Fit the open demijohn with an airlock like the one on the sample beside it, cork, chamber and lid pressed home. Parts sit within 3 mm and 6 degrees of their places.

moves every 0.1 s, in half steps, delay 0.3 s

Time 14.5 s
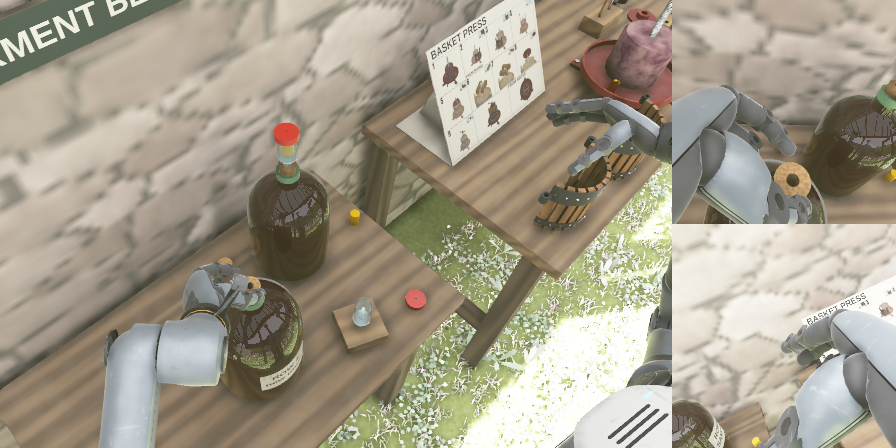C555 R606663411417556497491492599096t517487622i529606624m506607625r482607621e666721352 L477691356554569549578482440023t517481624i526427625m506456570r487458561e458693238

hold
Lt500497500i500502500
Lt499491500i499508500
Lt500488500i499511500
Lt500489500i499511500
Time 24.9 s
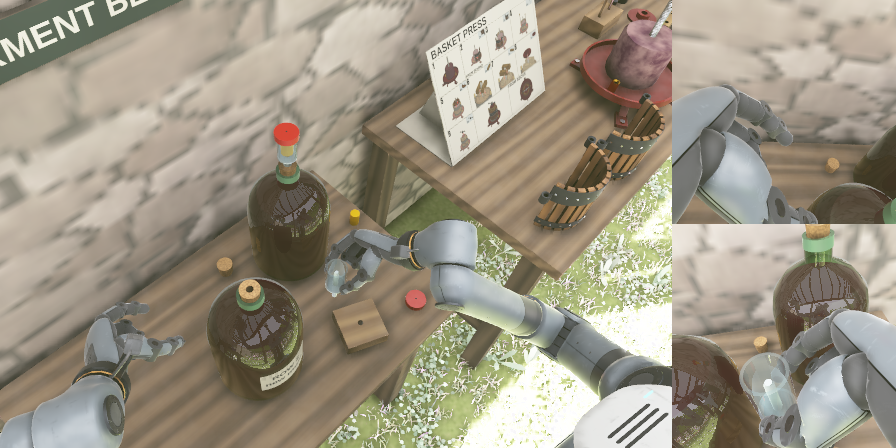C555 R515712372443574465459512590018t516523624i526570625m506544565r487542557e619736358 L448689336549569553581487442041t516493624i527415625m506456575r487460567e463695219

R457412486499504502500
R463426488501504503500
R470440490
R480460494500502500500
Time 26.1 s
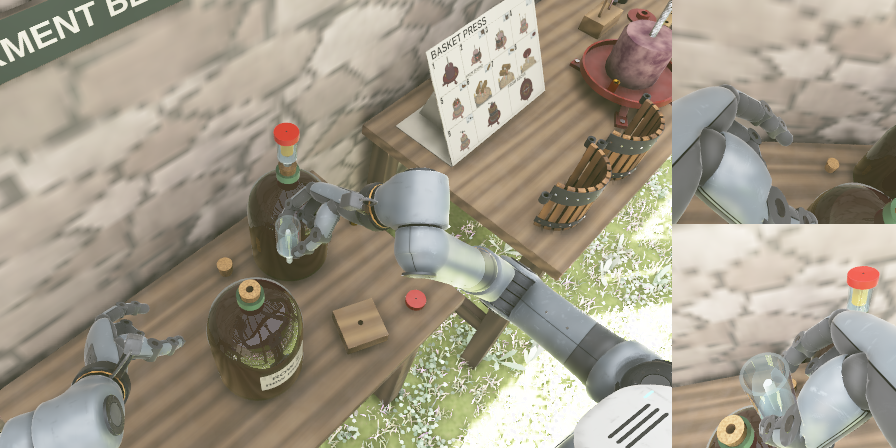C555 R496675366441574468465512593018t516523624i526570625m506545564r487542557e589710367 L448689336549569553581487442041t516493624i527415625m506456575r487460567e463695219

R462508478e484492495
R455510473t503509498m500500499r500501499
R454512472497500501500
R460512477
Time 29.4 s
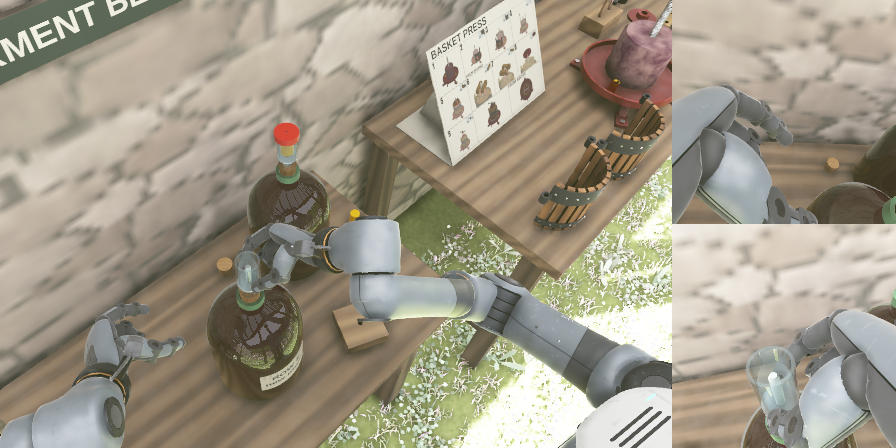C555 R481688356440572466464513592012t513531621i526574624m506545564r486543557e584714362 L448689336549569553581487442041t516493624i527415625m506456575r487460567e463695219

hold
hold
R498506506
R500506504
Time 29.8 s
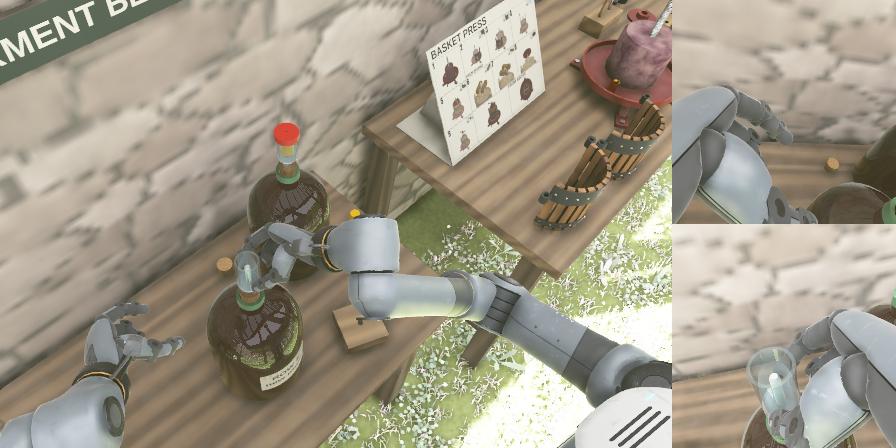C555 R481688356440573466464514592012t512531621i526574624m506545564r486543557e584714362 L448688336549569553581487442041t516493624i527415625m506456575r487460567e463695219

R497506501t512544475m500500499 L499502502
R497506498
R498506496
R498506496
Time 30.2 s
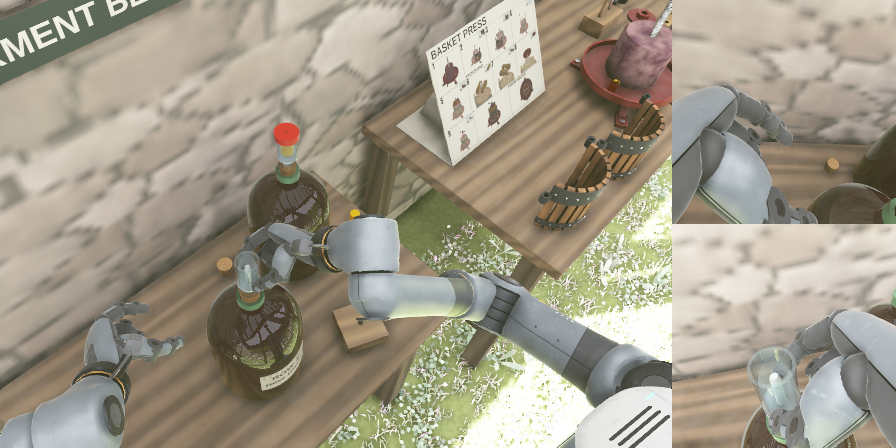C555 R481688356440573466464514592012t512531621i526574624m506545564r486543557e584714361 L448688336549569553581487442041t516493624i527415625m506456575r487460567e463695220

Rt513542475i496445468
hold
hold
R497502501t506523491i497468490
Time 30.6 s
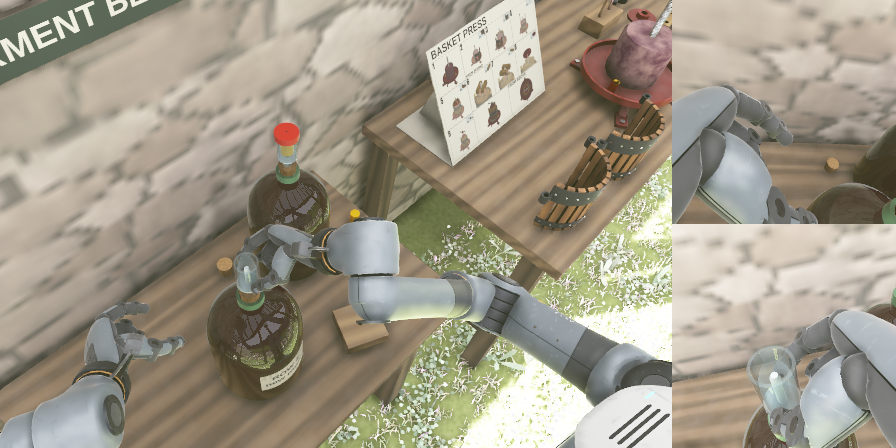C555 R481688355440573466465514593011t512532621i526576624m506545563r486543557e583714361 L448689336549569553580487442041t516493624i527415625m506456575r487460567e463695220

R497500501t499500500i500499500
R498500499t500499500i500501500
Rt500500499i500502500
R500498500t500499500i500502500
R502496501t500498500i500502500
R507490504t502486501i501509500m500499504r500498504
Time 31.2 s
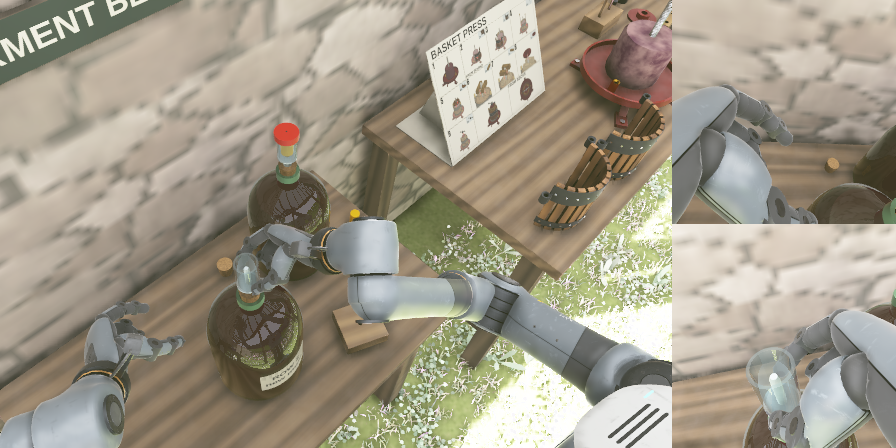C555 R481688356440573466465514593015t512530621i526577624m506545563r486543557e583713361 L448689336549569553580487442041t516493624i527415625m506456575r487460567e463695219

R513482509t504482502i501509501m500498507r500498506
R524480515500502500500t504485502i501505501m500498508r500498507e510488514 L502500501
R532482521500504500500i500500501m500500506r500499505
R541492529500506500500i500497500m500501505r500499504
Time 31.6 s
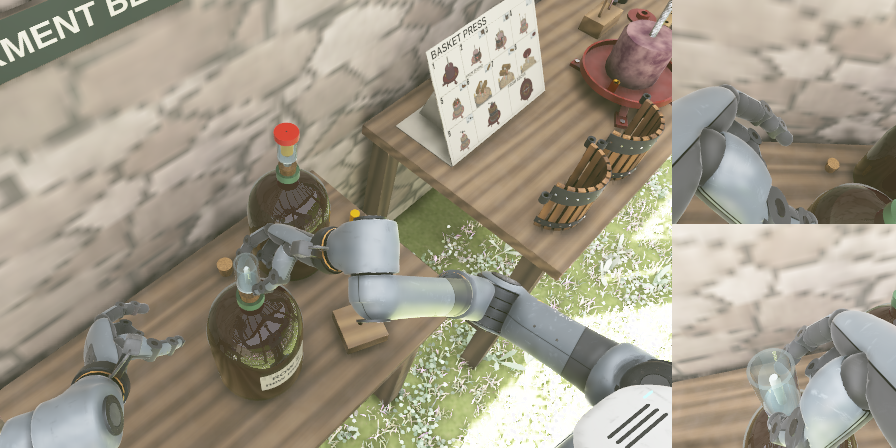C555 R481687356440573466464513592021t512526621i527581624m506545564r486543557e583713361 L448689336549569553581487442041t516493624i527415625m506456575r487460567e463695219

R547504538500508500500i500496500
R553520546500512500500t501500500i500496499
R556538553500518500500i500497500m500500501
R557554559500520500500
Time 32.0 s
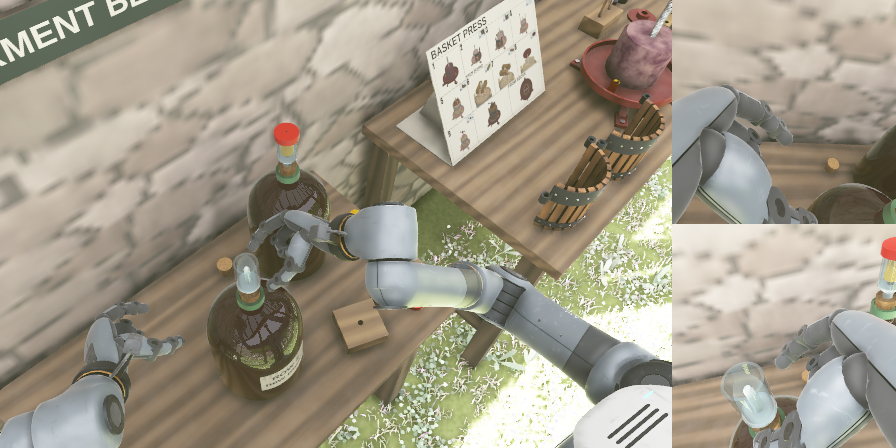C555 R488683360439573468467513593037t516511623i527586625m506543573r487540565e587713364 L448689336549569553581487442041t516493624i527415625m506456575r487460567e463695219

R556566560500522500500
R555570562502524501500
R553570565502526501500e570540488
R549570565500528500500e564534486
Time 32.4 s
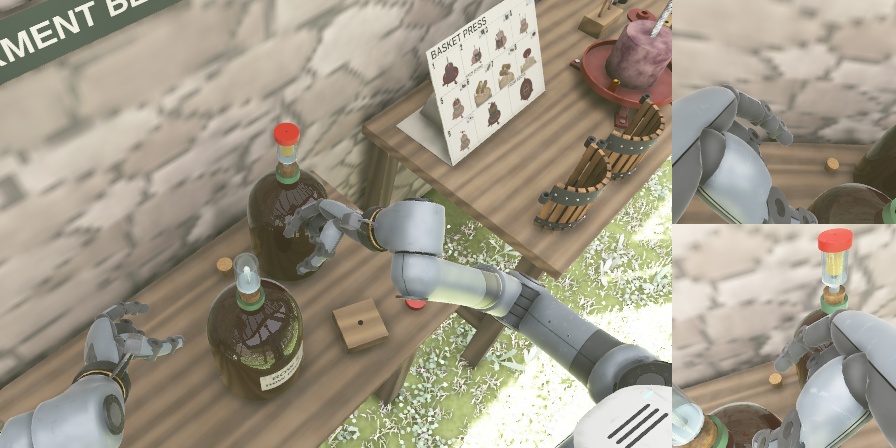C555 R500691372435572476479513597035t517511623i527582625m506544575r487540566e598721365 L448689336549569553580487442041t516493624i527415625m506456575r487460567e463695219

R546572565499530502500e557532482 L499500497
R543570566501530503500
R542572568502532501500 L500500500
R541572569500534500500
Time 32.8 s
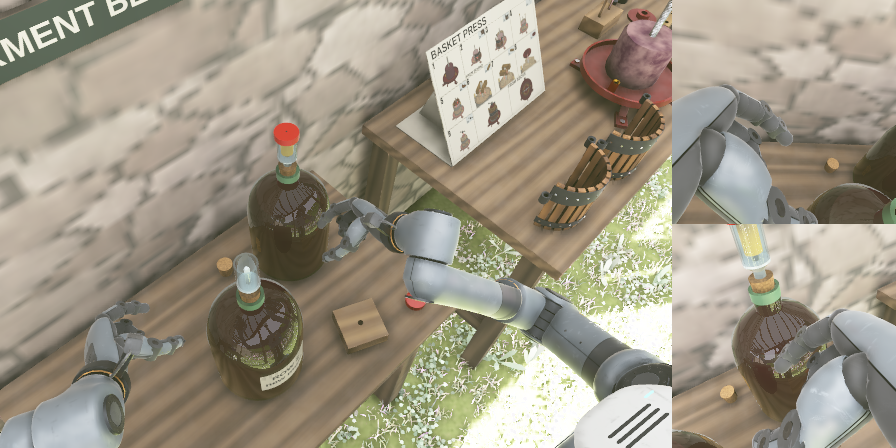C555 R512706387431572489498513599035t517511623i527581625m506544575r487540566e613730362 L448689336549569553580487442041t516493624i527415625m506456575r487460567e463695220

R537574572500534500500
R533572571502536501500e519514486
R531572570502538501500
R532572568502538501500
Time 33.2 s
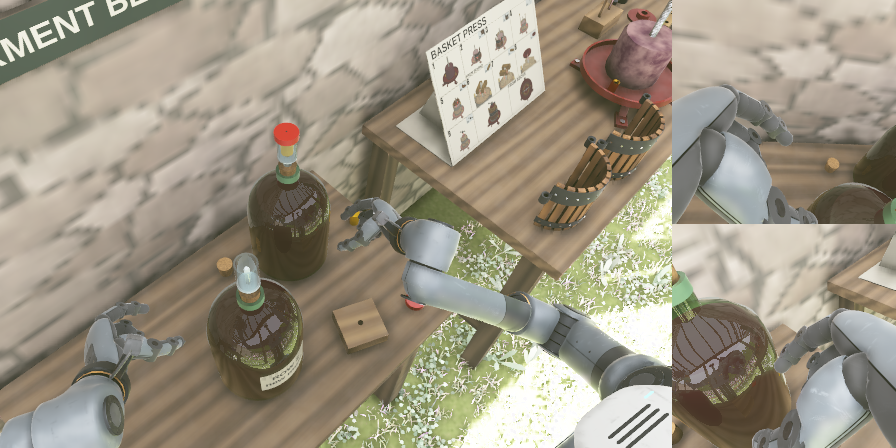C555 R521722403430571506522513597035t517511623i527581625m506544575r487540566e623736357 L448689336549569553581487442041t516493624i527415625m506456575r487460567e463695219

R532574568502538501500
R530568564502534501500
R529562559502532501500e489502498
R525550550502526501500
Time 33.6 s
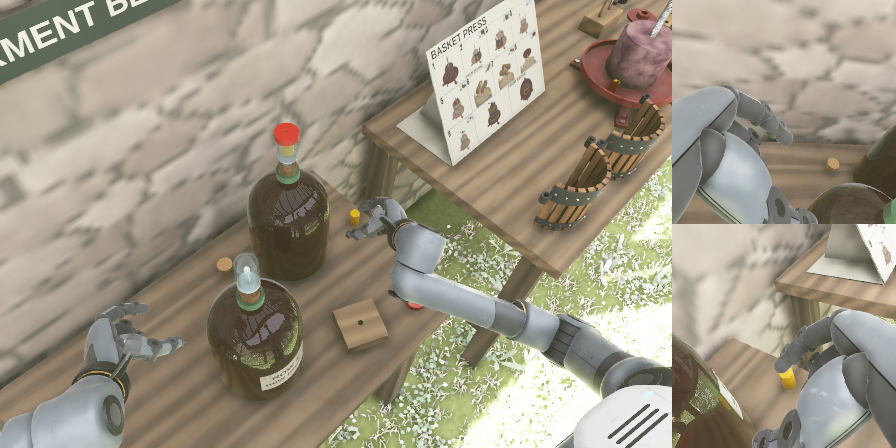C555 R528739419434570526548513587035t517511623i527581625m506544575r487540566e625739354 L448689336549569553581487442041t516493624i527415625m506456575r487460567e463695219

R518538538502520501500
R514528526502514501500
R509516515502510501500
R503508507500504500500
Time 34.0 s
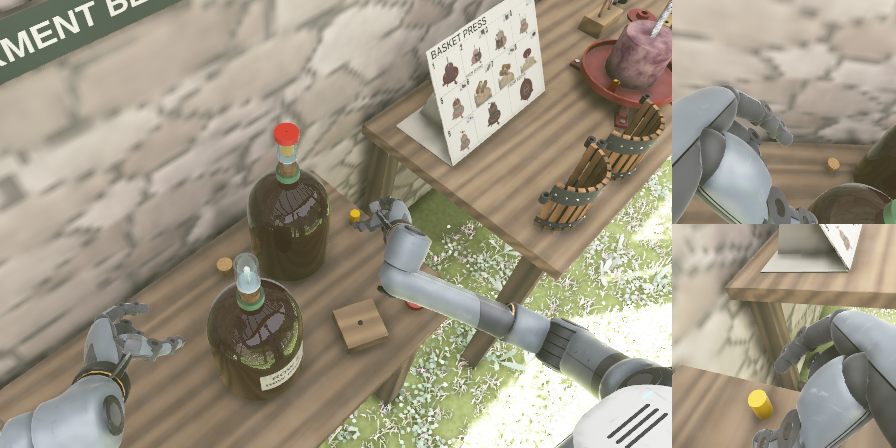C555 R535752433441569541567513573035t517511623i527581625m506544575r487540566e622740353 L448689336549569553581487442041t516493624i527415625m506456575r487460567e463695219

hold
hold
R499504502t500502500i500497500
R495510504t500507500i499492500
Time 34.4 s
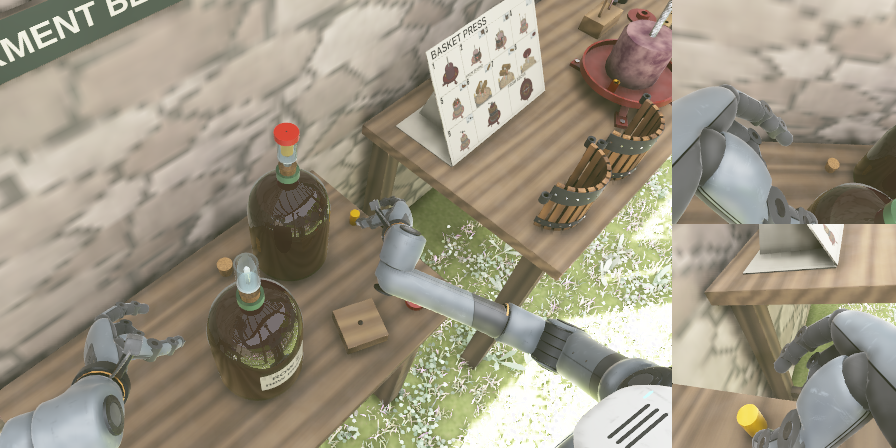C555 R537757437444569546572513568035t517511623i527581625m506544575r487540566e621740353 L448689336549569553581487442041t516493624i527415625m506456575r487460567e463695219

R488518507t500511500i499489500
R484522511t500504500i500496499m500500499
R481528514t500499500i500498500m500501500
R481530514t500502500i500498500m500500501
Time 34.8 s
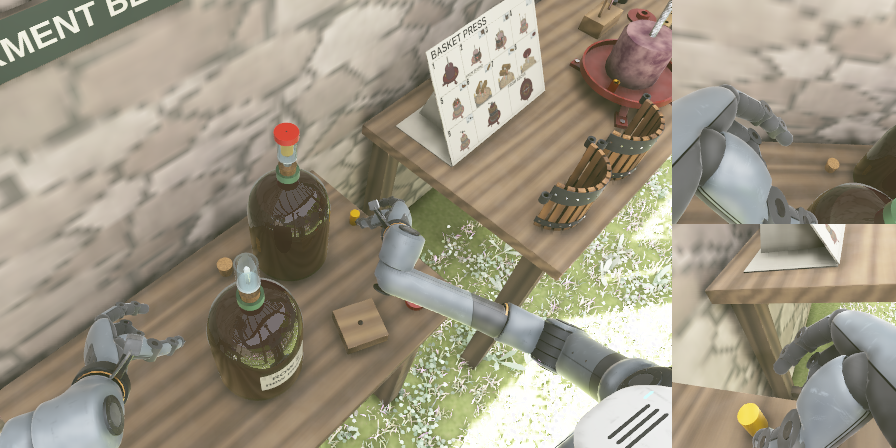C555 R536758438444569546572513568031t517513623i526578625m506544575r487540566e620740353 L448689336549569553581487442041t516493624i527415625m506456575r487460567e463695219

R482524512m500500501
R486518510t500504500
R491512506i500497500m500500499
R495506504t500506499i499493498m500500498r500500499
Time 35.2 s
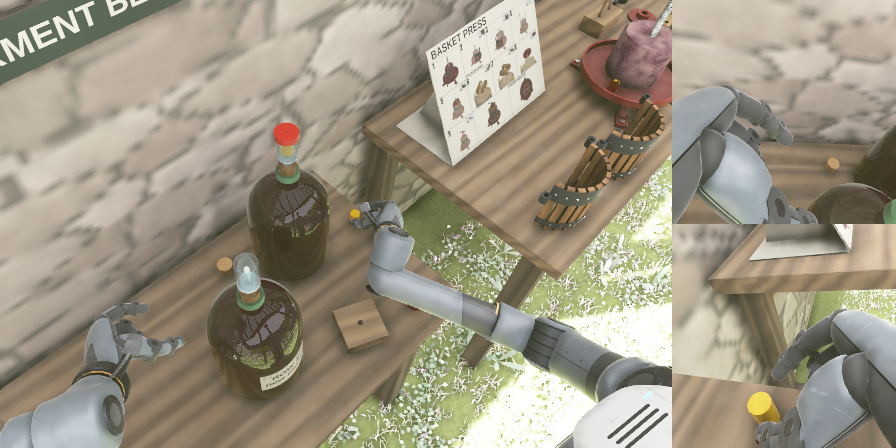C555 R532764441444569546572512568024t517518623i526572625m506544575r487540566e616740353 L448689336549569553581487442041t516493624i527415625m506456575r487460567e463695219

R498502503t500501500i500499500m500500499r500500501
Ri500503500m500500501
Rm500500501
hold
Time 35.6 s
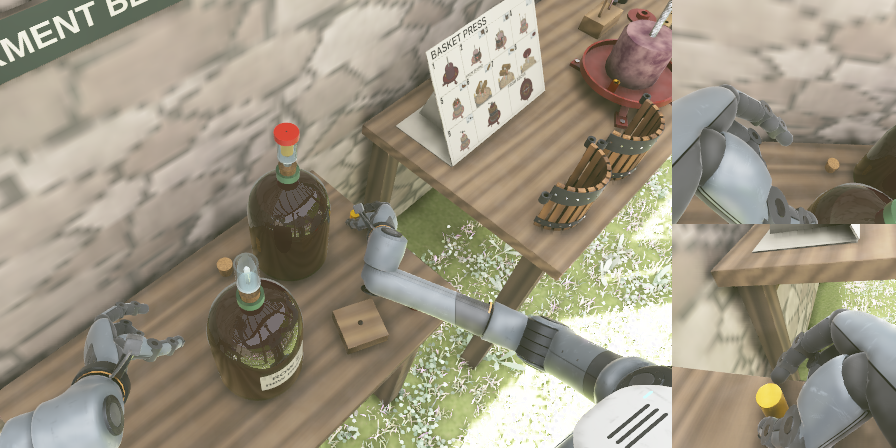C555 R530766443444569546572512568017t517522623i525567624m506544574r487540566e613739354 L448689336549569553581487442041t516493624i527415625m506456575r487460567e463695219

Rt500502500i500498500
R500500500t500505500i500497500
R499500502i500497500
Rt500504500i500497500
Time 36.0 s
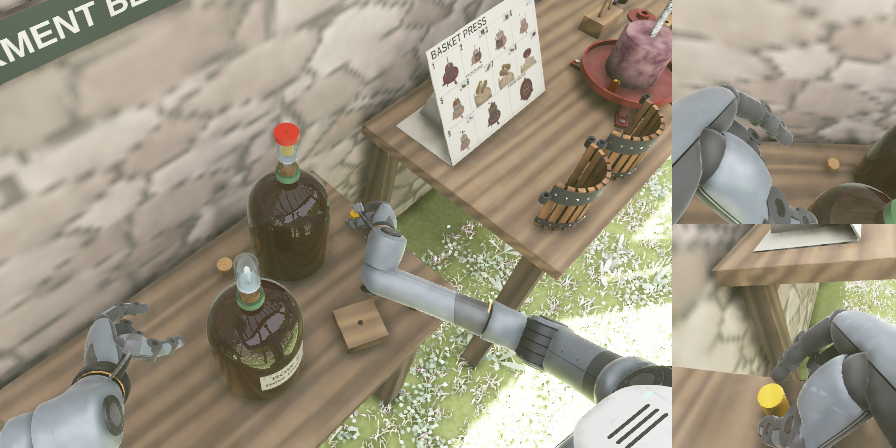C555 R530767443444569546572512568018t517522623i526570625m506544575r487540567e613739354 L448689336549569553581487442041t516493624i527415625m506456575r487460567e463695219

Rt500504500i500497500
Ri500497500
R500498500t500503500i500496500
R500494500t500500499i500499500
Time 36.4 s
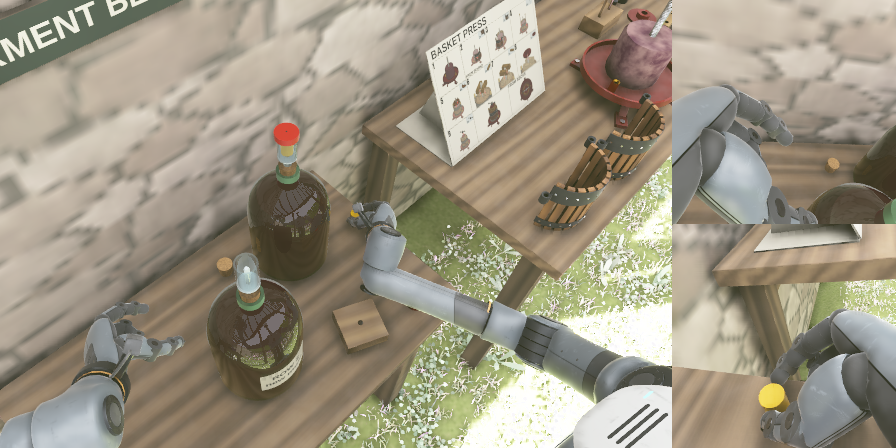C555 R530767443444569546572512568011t517527623i525566625m506544575r487540567e612739354 L448689336549569553581487442041t516493624i527415625m506456575r487460567e463695219

R499486497t500503499i500498499m500500498r500500498e506494506
R501472491500496500500m500500497r500500497
R502458482500492500500t501504499i500497499m500500497r500500497
R503446469500488500500t501503500m500500497r500500497
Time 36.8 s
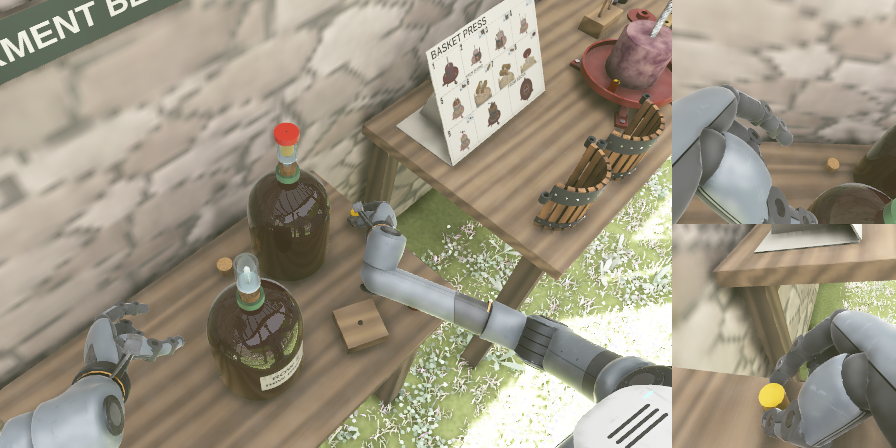C555 R529766443444569546572512568009t517529623i525565625m506544575r487540567e612739354 L448689336549569553581487442041t516493624i527415625m506456575r487460567e463695219

R503434459500482500500m500500497
R500426448500476500500r500501498e537502502
R500420438500472500500e538498503
R495418435500470500500e530496505
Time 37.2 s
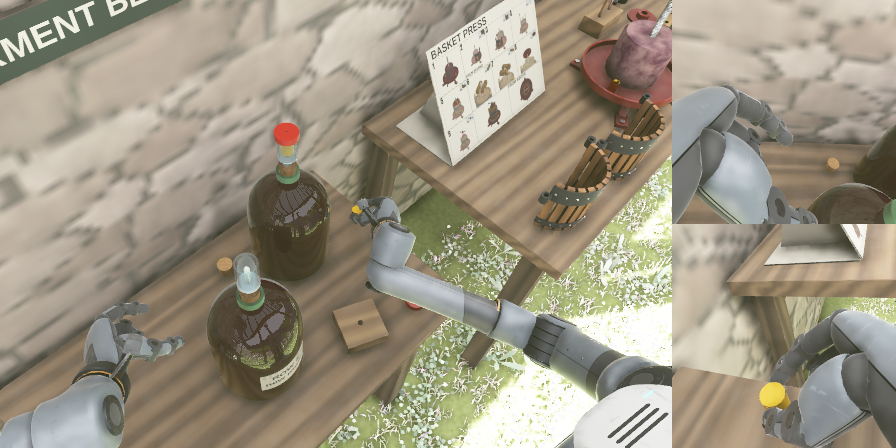C555 R530756437441569542567512573008t517530623i525564624m506544571r487540563e616739354 L448689336549569553580487442041t516493624i527415625m506456575r487460567e463695219

R489418433500468500500e519494508
R484416433500468500500e510490511
R480416435500468500500e500486514
R476416437498466499500e490482520
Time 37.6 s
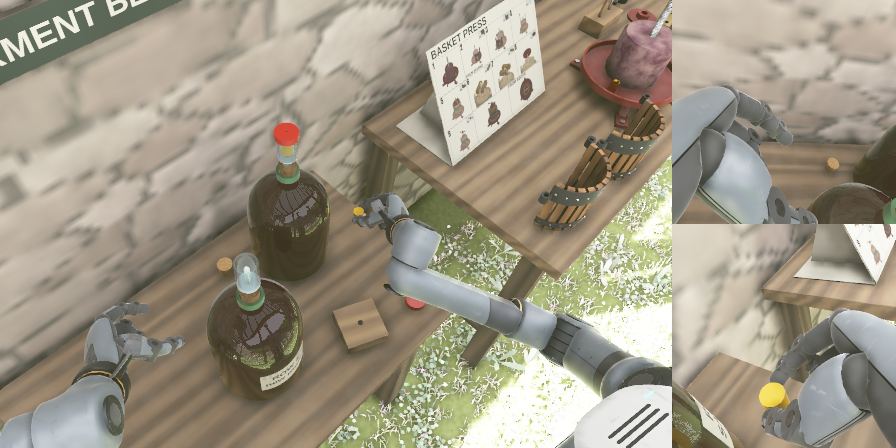C555 R529738423433569529550512586008t517530623i525564624m506544569r487541562e624739355 L448689336549569553580487442041t516493624i527415625m506456575r487460567e463695219

R471418438498466499500e481478521
R465418439500466500500e473474523
R463418440499466502500e465472525
R461418442499466502500
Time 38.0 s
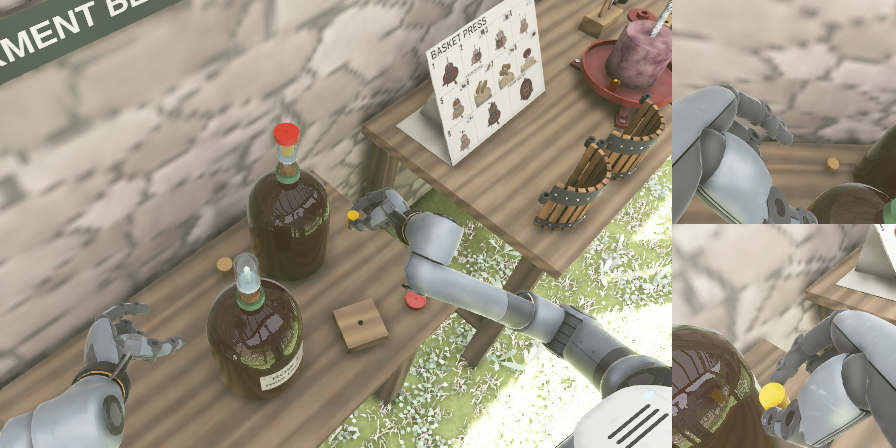C555 R524719408429569511526512596008t517530623i525564624m506544569r487541562e625736358 L448689336549569553581487442041t516493624i527415625m506456575r487460567e463695219

R459418442500466500500
R456420443500466500500
R453420444500466500500
R452422445500468500500
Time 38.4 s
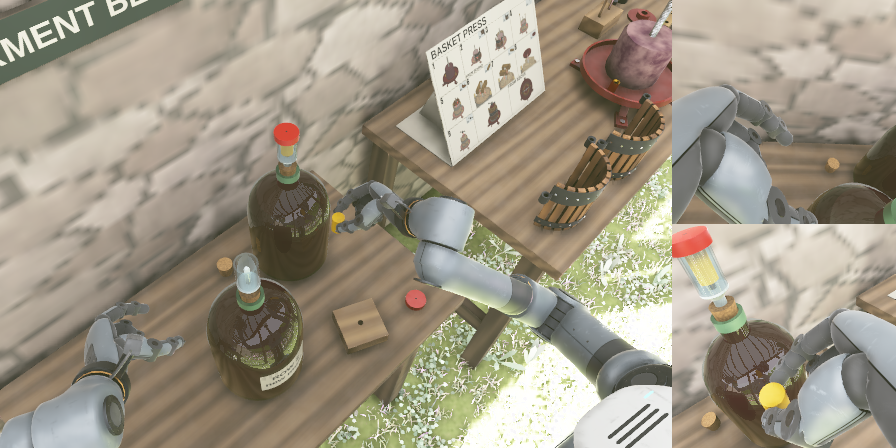C555 R516701394428569492501512599008t517530623i525564624m506544569r487541562e617730363 L448689336549569553581487442041t516493624i527415625m506456575r487460567e463695219

R450422444499468502500
R451426447499468502500
R453430451500468500500
R462442459500474500500
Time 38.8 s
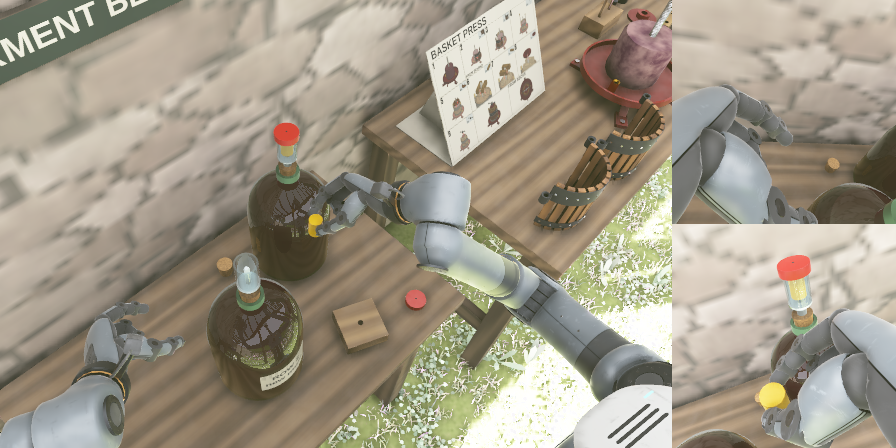C555 R505684381433569475476512596008t517530623i525564624m506544569r487541562e604720368 L448689336549569553581487442041t516493624i527415625m506456575r487460567e463695219

R471452467499480502500
R483468479499488502500 L502498501
R489482488500492500500
R494492494
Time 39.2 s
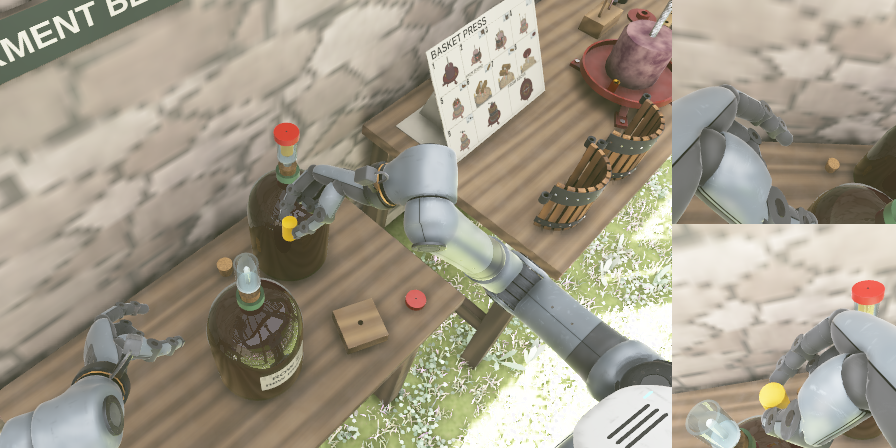C555 R496670370440569460456512589008t517530623i525564624m506544569r487541562e592708369 L448689336549569553581487442041t516493624i527415625m506456575r487460567e463695219

hold
hold
R500498500
hold
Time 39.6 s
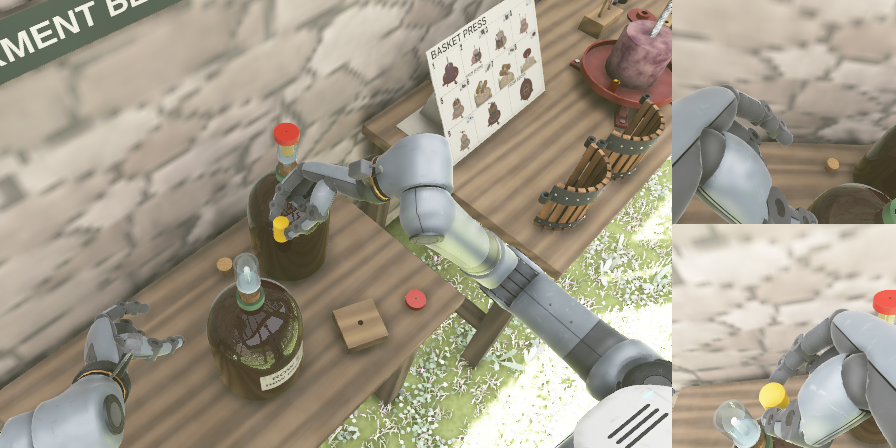C555 R494666367442569457451512586008t517530623i525564624m506544569r487541562e588704369 L448689336549569553581487442041t516493624i527415625m506456575r487460567e463695219

R493500496
R488502490
R478502483
R468502477e486490496
R462504471 L498500499
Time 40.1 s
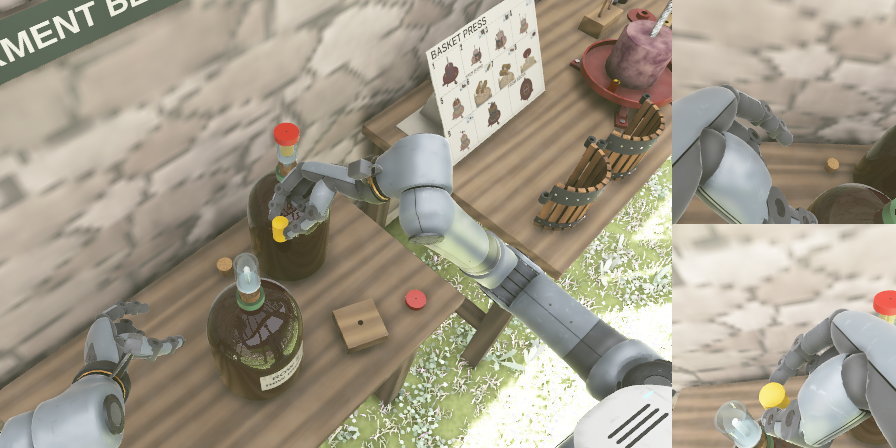C555 R493666367442569457451512586008t517530623i525564624m506544569r487541562e588704369 L448689336549569553581487442041t516493624i527415625m506456575r487460567e463695219

R460508469
R468512477 L501500498
R478516483
R488518490
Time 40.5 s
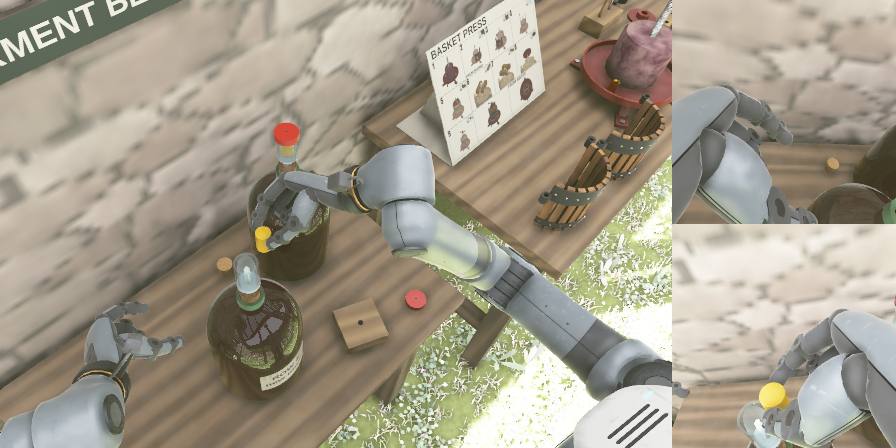C555 R487667362442569457451512586008t517530623i525564624m506544569r487541562e584702367 L448689336549569553581487442041t516493624i527415625m506456575r487460567e463695220

R496520495
R500520500 L501500503
R502518501
R502514501
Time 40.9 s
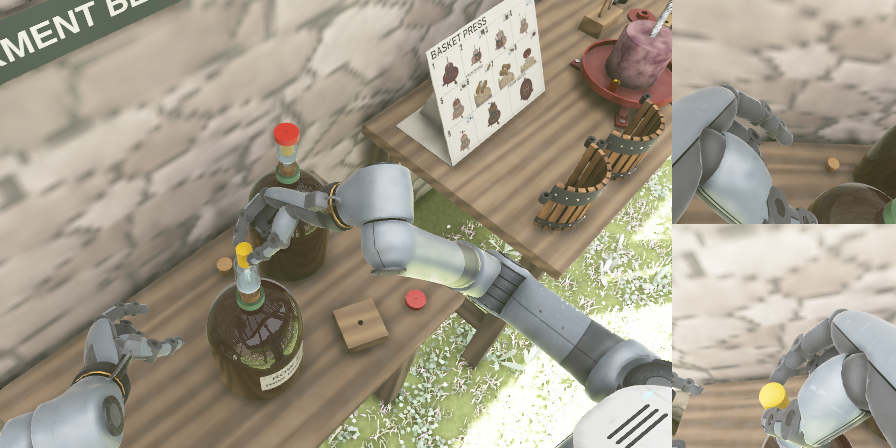C555 R481670358442569457451512586008t517530623i525564624m506544569r487541562e581703365 L448689336549569553581487442041t516493624i527415625m506456575r487460567e463695219

R500510500
R500506500 L499500497
R500504500
hold
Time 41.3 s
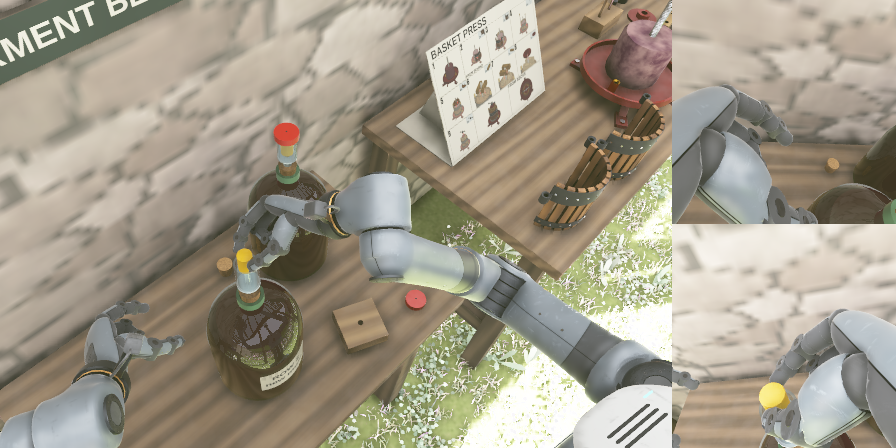C555 R481674358442569457451512586008t517530623i525564624m506544569r487541562e583706365 L448689337549569553581487442041t516493624i527415625m506456575r487460567e463695220

hold
hold
R501502498t500502500i500499500
Rt501500500i500499500
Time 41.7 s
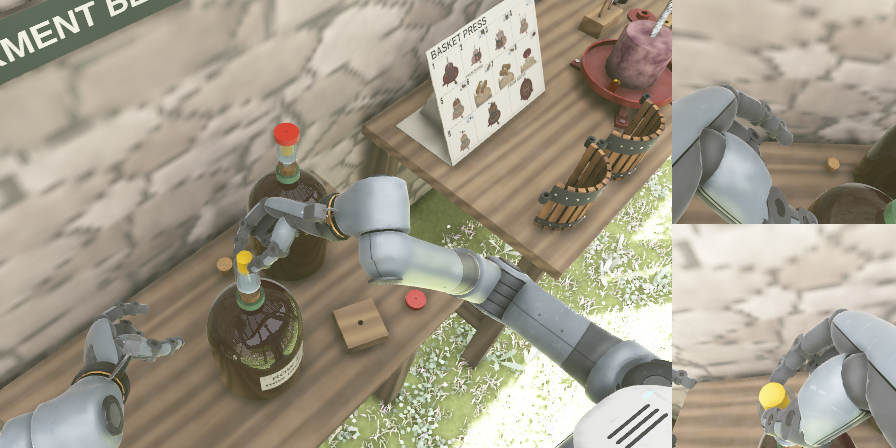C555 R481675358442569457451512586008t517530623i525564624m506544569r487541562e583707365 L448689336549569553581487442041t516493624i527415625m506456575r487460567e463695219

Rt500499500i500501500
Rt500498500i500502500
R505494503t500498500i500503500
R509486508t500497500i500503500
R516476513t500490500i501509500m500500503r500500502
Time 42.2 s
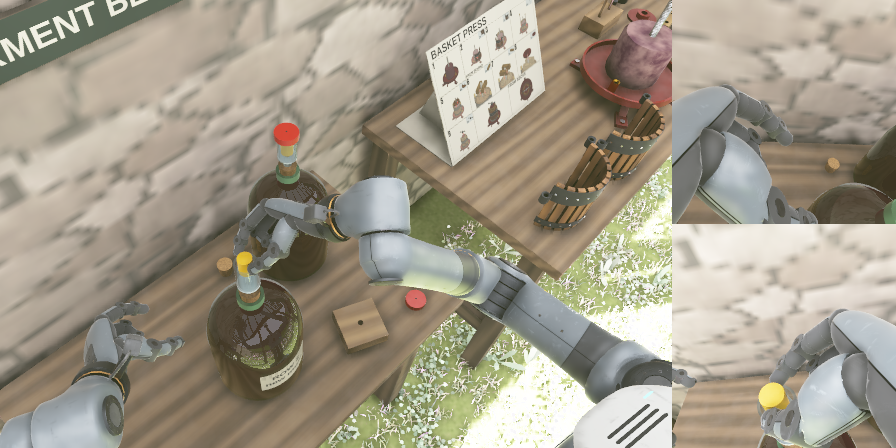C555 R481675358442569457451512586010t517528624i525565625m506544569r487541562e583707365 L448689336549569553581487442041t516493624i527415625m506456575r487460567e463695219

R520472513t500485500i501514500m500500504r500499504
R517474511t500487500m500500504
R512482508m500500503r500500503
R507492504
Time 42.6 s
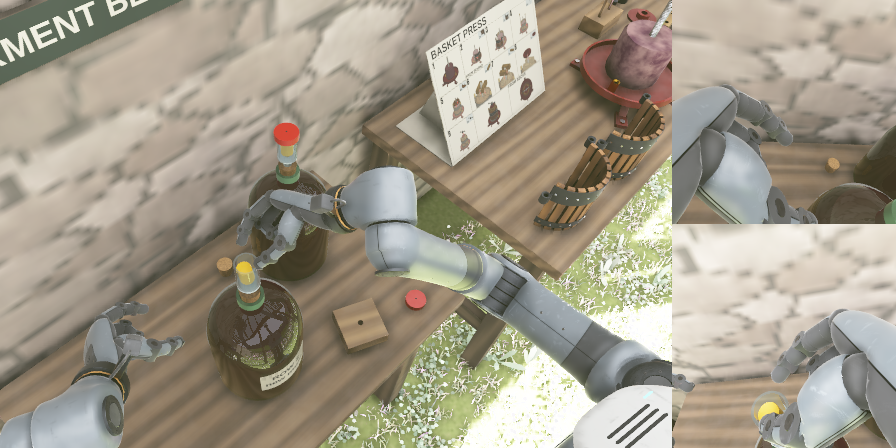C555 R483672360442569457451512586020t517522624i526572625m506544571r487541563e583706366 L448689336549569553581487442041t516493624i527415625m506456575r487460567e463695219

Rr500500501
Rt500499500
hold
R500498500t500498500i500502501
